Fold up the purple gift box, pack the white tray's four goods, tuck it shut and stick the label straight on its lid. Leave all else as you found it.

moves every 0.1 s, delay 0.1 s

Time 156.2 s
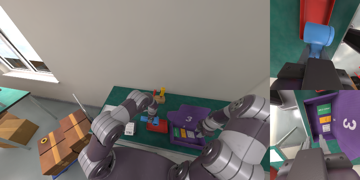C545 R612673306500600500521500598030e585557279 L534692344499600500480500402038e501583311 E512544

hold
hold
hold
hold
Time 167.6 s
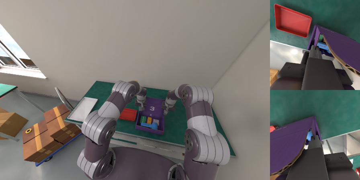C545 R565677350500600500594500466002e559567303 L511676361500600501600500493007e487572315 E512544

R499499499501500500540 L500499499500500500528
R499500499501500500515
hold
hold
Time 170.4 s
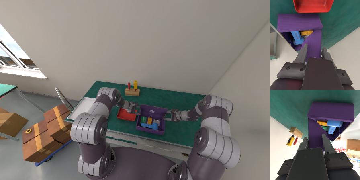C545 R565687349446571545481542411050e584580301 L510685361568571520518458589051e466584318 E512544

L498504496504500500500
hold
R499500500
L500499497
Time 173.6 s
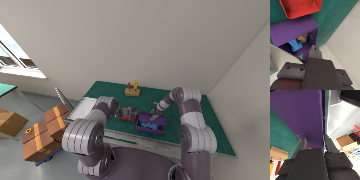C545 R535686347457590492480482404060e557576311 L510687360570560538517434574003e465590308 E512544

hold
R501501501501500500495 L500498498499500499537
hold
hold
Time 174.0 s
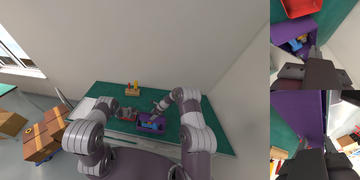C545 R535686348457590493480483403056e557576312 L510687360570560538516435574020e465590309 E512544

hold
L492497499499500499500
L469491498496500500500
R500504498504500499500 L449484497490501501500
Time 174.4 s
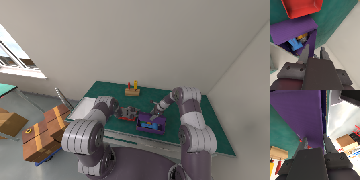C545 R535686348457590493480483403056e557576312 L507686360571560537516436575040e464590309 E512544

R497510493512500498500 L441480495481501503500
R496516488520500497500 L449483494478500505500
R497521487523500496500 L470491496486500504500
R499523487522501495500
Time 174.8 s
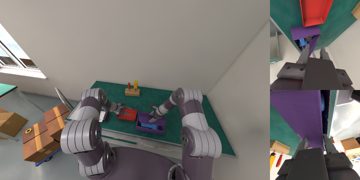C545 R534690345459591512480503402057e556575309 L486679359568570521518456588040e452580312 E512544

R500524489522501494500
R501521490519500495500e494523475 L501499499e501500501
R502512493510500497500
R502505497
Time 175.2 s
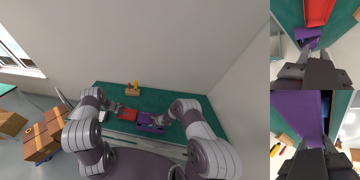C545 R534698341466586538481533408057e554581299 L485678359568571519519458588040e451578314 E512544

hold
hold
hold
hold
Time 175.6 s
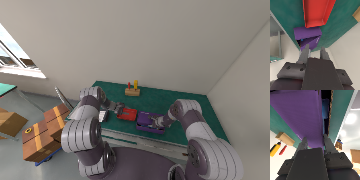C545 R534698341466586538481534408056e554582298 L485678358568571519519458588040e451578313 E512544

L502499499
hold
hold
hold
R501501496493500501515
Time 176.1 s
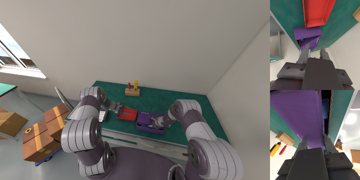C545 R534698341466586538481534408056e553582298 L486678358568571519519458589040e452578313 E512544

R500501493488500502500
R500502494490500502500
R500503495494500501500
hold
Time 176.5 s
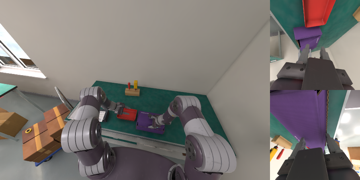C545 R533699339464589529480523405072e554581302 L486678358568571519519458589040e451578313 E512544

hold
hold
hold
R501503497497500501500
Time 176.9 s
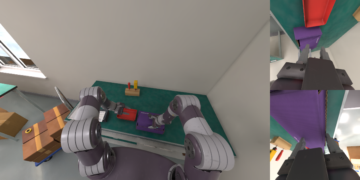C545 R533699339464589528480522404072e554581303 L486678358568571519519458588040e451578313 E512544

R500504497495500501500
R500505496492501502500
R500505497490500502500
R500506497488500503500
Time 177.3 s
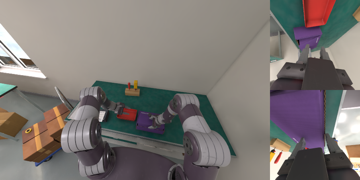C545 R533700339463590523480516403072e554581306 L486678358568571519519458588040e451578313 E512544

R500506498487500503500
R500506498487500503500
R501506498488500502500
R501505499492500501500
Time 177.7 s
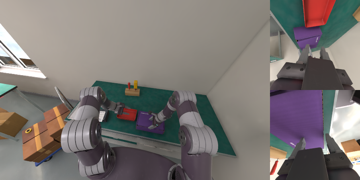C545 R533702338459591507480498402071e556583313 L486678358568571519519458588040e451578313 E512544

R501504499495500501500
hold
hold
hold
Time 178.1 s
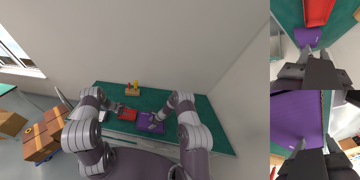C545 R533704338458591500480490403071e557585316 L486678358568571519519458588040e451578313 E512544

hold
Le500499504
Re500501501 Le499495510
hold
R501498499 L499500499499499502500
